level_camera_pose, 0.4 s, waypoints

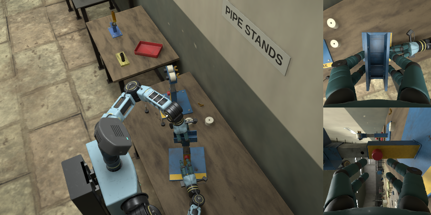R 0 1491 816, -24 0 97, 0 100 -1, 41, tips 18 -29 131, 19 28 131, -19 29 131, -19 -28 131. L 10 1321 886, 22 98 0, -1 0 -100, 43, tips 18 29 131, 19 -30 131, -19 -30 131, -19 29 131. Base. Camera 2375, -6 77 63, 100 8 0
R500873454476500597500600499041t500500500i500500500m500500500r500500500 L503830472522598500499500400043t500500500i500500500m500500500r500500500 B500500500

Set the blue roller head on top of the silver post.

R500873454476501597500600499041 L503830472522598500499500400057t500507500i500493500m500493500r500508500
